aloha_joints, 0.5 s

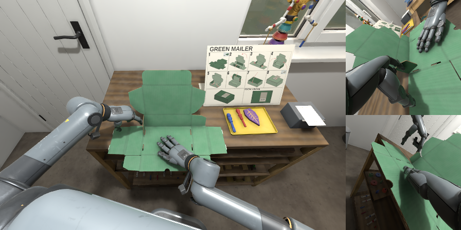R joints 16 35 -75 113 -6 -39 40, 369 81 747, 14 17 -98, 57 79 22, 29, tips 57 103 74, 33 143 96, 6 154 100, -22 143 97. L joints -21 50 2 129 62 -56 -34, 439 303 842, 18 3 -98, -64 76 -9, 56, tips 17 3 123, 28 -95 125, 6 -44 75, -13 -40 67. Torso joints 652. Base. Head 15 52. Camera 120 19 1400, 60 16 -79, 26 -97 0
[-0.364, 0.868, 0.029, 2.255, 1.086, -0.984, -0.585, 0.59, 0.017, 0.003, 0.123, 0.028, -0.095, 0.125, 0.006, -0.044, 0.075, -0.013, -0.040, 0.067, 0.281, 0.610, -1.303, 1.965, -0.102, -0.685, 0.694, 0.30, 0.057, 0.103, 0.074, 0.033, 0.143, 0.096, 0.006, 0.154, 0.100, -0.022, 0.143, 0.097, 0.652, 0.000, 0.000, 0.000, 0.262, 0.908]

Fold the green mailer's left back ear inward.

[-0.353, 0.856, -0.082, 2.306, 0.919, -0.912, -0.639, 0.59, 0.017, 0.003, 0.123, 0.028, -0.098, 0.124, 0.006, -0.044, 0.075, -0.013, -0.040, 0.066, 0.332, 0.600, -1.336, 1.945, -0.009, -0.760, 0.675, 0.14, 0.057, 0.103, 0.074, 0.032, 0.138, 0.101, 0.006, 0.127, 0.122, -0.022, 0.141, 0.100, 0.651, 0.000, 0.000, 0.000, 0.263, 0.908]
